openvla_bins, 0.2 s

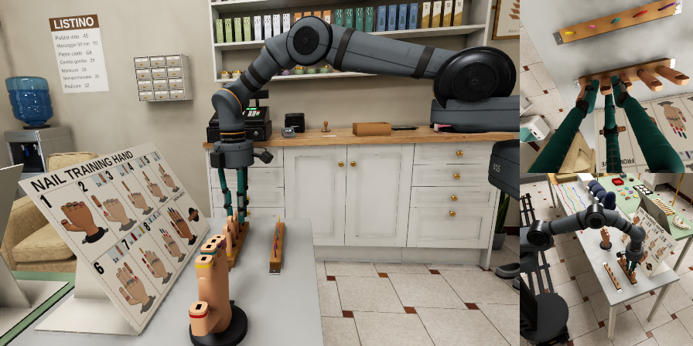R -58 112 798, 5 97 24, 39 20 -90, 29. Base. Camera 1127, -4 -97 -24

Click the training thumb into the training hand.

128 130 128 128 128 128 21 128 128 128
